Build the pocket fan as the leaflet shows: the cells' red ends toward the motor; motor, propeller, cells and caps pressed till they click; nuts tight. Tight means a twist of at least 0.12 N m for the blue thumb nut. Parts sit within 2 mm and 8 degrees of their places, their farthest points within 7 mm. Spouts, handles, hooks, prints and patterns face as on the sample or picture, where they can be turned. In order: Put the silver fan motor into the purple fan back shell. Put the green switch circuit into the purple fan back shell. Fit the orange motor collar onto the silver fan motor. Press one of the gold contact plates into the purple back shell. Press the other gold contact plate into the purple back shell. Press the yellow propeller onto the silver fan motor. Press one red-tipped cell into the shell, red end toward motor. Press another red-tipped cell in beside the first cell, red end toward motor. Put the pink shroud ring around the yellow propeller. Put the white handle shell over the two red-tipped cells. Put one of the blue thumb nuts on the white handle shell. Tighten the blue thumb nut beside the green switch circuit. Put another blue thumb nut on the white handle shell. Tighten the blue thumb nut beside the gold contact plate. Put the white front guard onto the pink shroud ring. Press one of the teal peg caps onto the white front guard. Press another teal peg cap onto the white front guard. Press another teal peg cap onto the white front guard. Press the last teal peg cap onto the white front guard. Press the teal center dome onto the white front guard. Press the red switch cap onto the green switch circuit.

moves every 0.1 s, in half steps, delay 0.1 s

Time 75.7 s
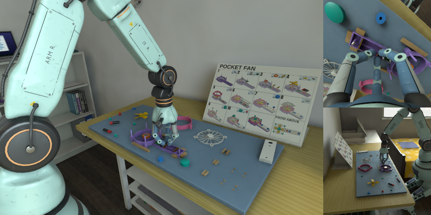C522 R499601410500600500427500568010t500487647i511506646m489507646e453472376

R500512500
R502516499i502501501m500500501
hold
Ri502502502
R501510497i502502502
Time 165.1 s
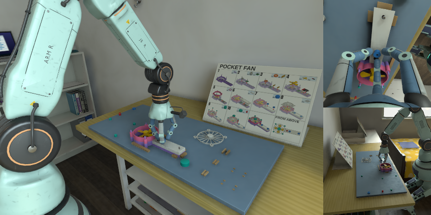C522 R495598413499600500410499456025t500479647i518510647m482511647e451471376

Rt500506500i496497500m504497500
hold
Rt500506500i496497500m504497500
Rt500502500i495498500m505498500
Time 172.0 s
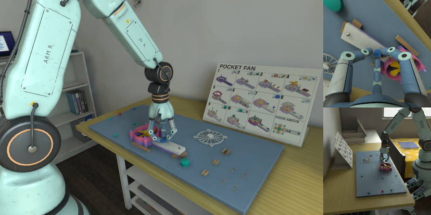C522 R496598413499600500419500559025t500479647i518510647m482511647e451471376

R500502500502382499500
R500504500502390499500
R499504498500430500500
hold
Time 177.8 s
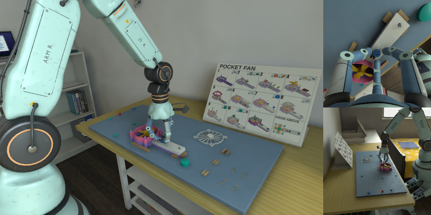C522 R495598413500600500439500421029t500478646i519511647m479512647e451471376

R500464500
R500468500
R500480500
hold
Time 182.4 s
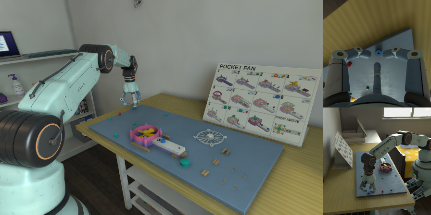C522 R453603517500600500599500485030t500477633i520511632m480512633e439524433

R503512501
R500510500
R500508500
R500506500
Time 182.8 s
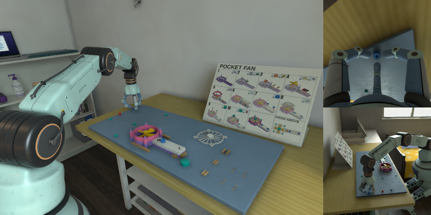C522 R455606517500600500599500485030t500477633i520511632m480512633e440526434

hold
hold
hold
Rt500505500i496498500m504497500
hold
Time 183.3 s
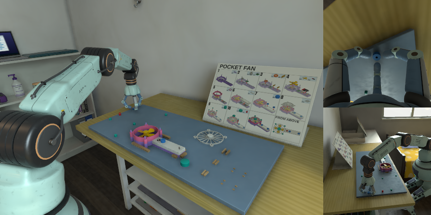C522 R455607517500600500599500485030t500477633i520511632m480512633e440527434

Rt500505500i496498500m504497500
Rt500504500i496498500m505497500
Rt500503500i496498500m505498500
Rt500503500i496498500m505498500
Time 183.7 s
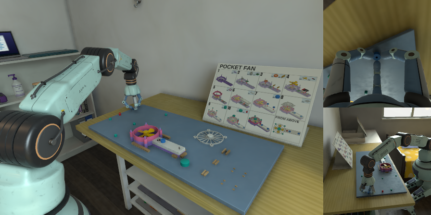C522 R455607517500600500599500485018t500483633i515509632m486508633e440527434

Rt500504500i496498500m505497500
Rt500499500i499500500m501499499
Rt500501498i497498497m503498497
Rt500503497i495497496m505497495
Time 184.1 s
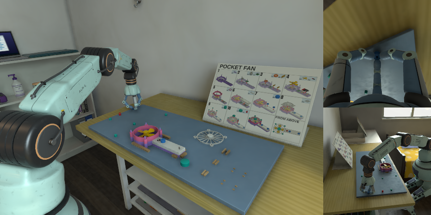C522 R455607517500600500599500485014t500484633i513508633m488507633e440526434

Ri496498497m504498497
hold
Ri495497497m505497497
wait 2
R503476494500494500500
R509452483500484500500
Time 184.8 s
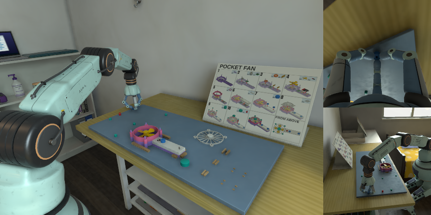C522 R455607517500600500599500485013t500484632i513507632m489507632e440526434

R524446450500464500500
R542456415499444498500
R551470395500428500500
R554484387500416500500
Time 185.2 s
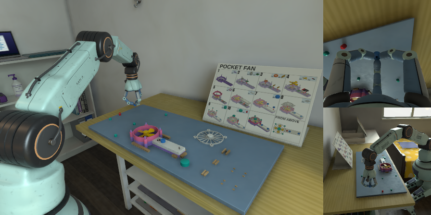C522 R460597507500600500599500511013t500484632i513507632m489507633e443509426

R555492389500408500500
R555492389499402498500
R550494394497400499500
R549496399497400499500
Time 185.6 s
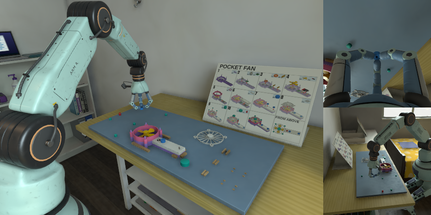C522 R471594482500600501571499571013t500484632i513507632m489507633e448491409

R549496404497400499500
R549494404499398498500
R547494405499400498500
R546494406497402499500
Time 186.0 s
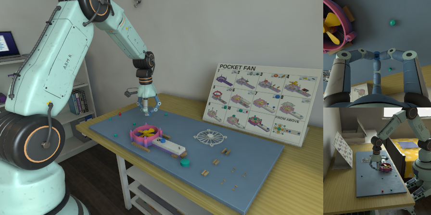C522 R481593461500600501502499600013t500484632i513507632m489507633e450481396

R548496402497400499500
R550496401499400498500
R550494396497400499500
R552494393497400499500
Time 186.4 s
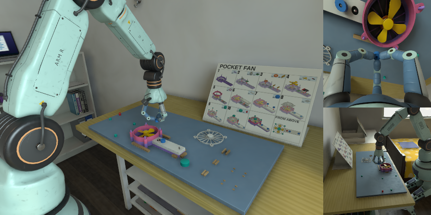C522 R491592439500600501434499575013t500484632i513507632m489507633e451475385

R555494389499404498500
R553496390499412498500
R550504394497424499500
R546512406497438499500
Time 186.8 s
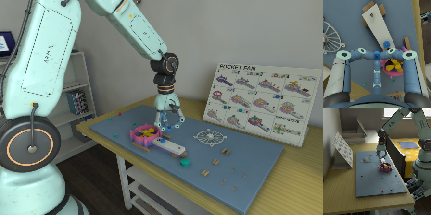C522 R502591415500600501401500514013t500484632i513507632m489507633e451471375

R533522436499458498500
R517528465499476498500
R507524487497490499500i495496496m504496497
R503516496
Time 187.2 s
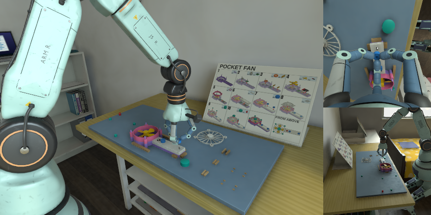C522 R509596400500600501402500480013t500484632i513507632m489507633e455471373

R500508500
R500504500500500500500
hold
hold
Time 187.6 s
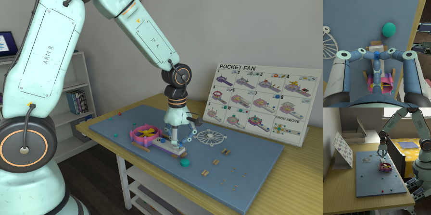C522 R509598399500600500402500479013t500484632i513507632m489506632e456472373

hold
R498502501
R499504503
R501506502
R500506500
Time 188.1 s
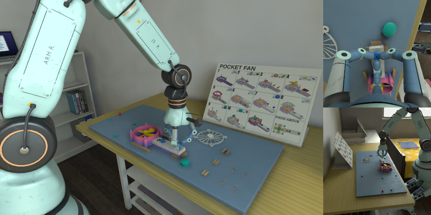C522 R509599400500600500402500479013t500484632i513507632m489506632e457473374

R500504500
R500504500
R500506500
R499506498
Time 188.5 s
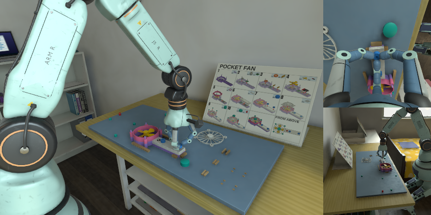C522 R510600400500600500402500479013t500484632i513507632m489506632e457473374

R500506500
R500504500
hold
hold
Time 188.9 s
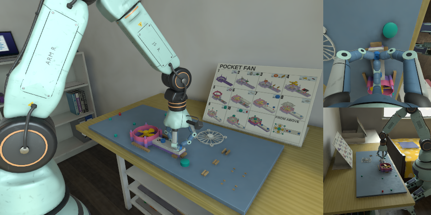C522 R509601400500600500402500479013t500484632i513507632m488506633e458473374

hold
R502500499500550500500t500507496i491494493m509495494
R503500501500600500500t500511493i486491488m514491489
R503500501500618500500t500513491i484490486m516490486
R503500501500618500500i483490486
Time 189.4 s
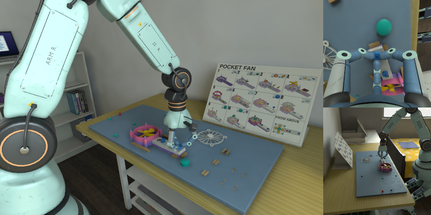C522 R509601400500600500400500505013t500484632i513507632m488507633e458473374

R503500501500620500500
R502500499501620502500
R502500499501620502500
R502500499498620501500
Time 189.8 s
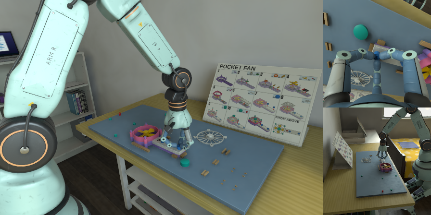C522 R510601400500600500450500586013t500485632i513507632m488507633e458474374

R502500499500620500500
R502500499500620500500
R502500499501618502500
R501500497500620500500
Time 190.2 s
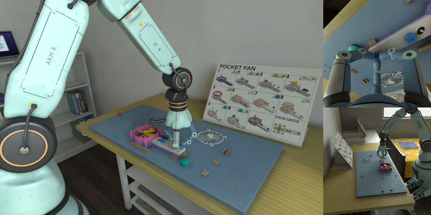C522 R510601400500600500536500593013t500485632i513507632m488507633e458474375

R501500497500620500500
R501500497500618500500
R501500497500620500500
R499500498500618500500
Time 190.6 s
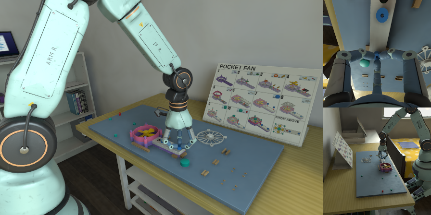C522 R510601399500600500596500529013t500485632i513507632m489507633e458474374

R499500498502620499500
R499500498500618500500
R499500498500618500500
R499500498500620500500
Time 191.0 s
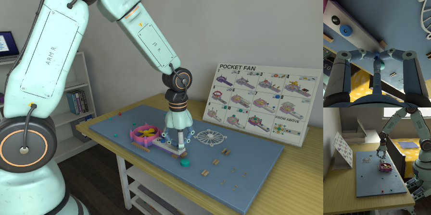C522 R510601399500600500583500444013t500485632i513507632m488507633e458474374

R499500498500620500500
R500500500500620500500
R498500501500620500500
R498500501500618500500
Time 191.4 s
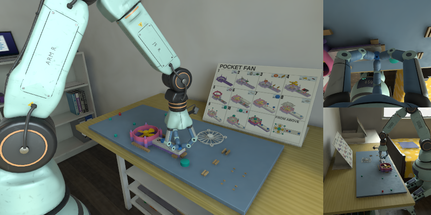C522 R510601399500600500519500402013t500485632i513507632m488507633e458473374

R500500500500618500500
R500500500500612500500
R500500500500568500500
R500500500500526500500
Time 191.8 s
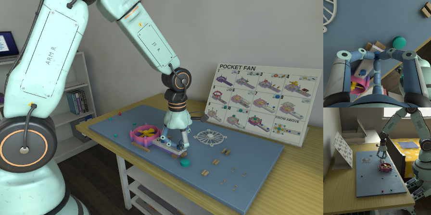C522 R509601399500600500436500423013t500485632i513507632m488507633e458473374

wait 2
Rt500509494i487493490m513492490
Rt500503498i495497497m505497497
Rt500499500i501500500m499501500
Rt500497500i503502500m497502500
Rt500494500i505503500m495503500
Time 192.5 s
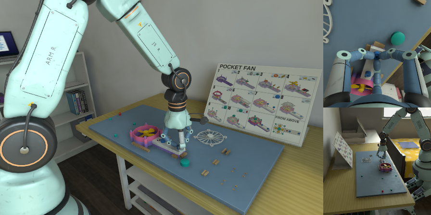C522 R509601399500600500421500438013t500484632i513507632m488506633e458473374

Rt500496500m494503500
Rm496502500
hold
Ri500501500
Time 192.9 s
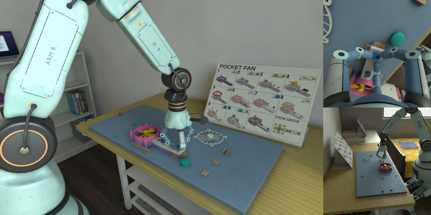C522 R509601399500600500421500438024t500480632i518509632m483510633e458473374

hold
R503500501500492500500
R503498501500450500500
R502498499500406500500
R500500500500388500500
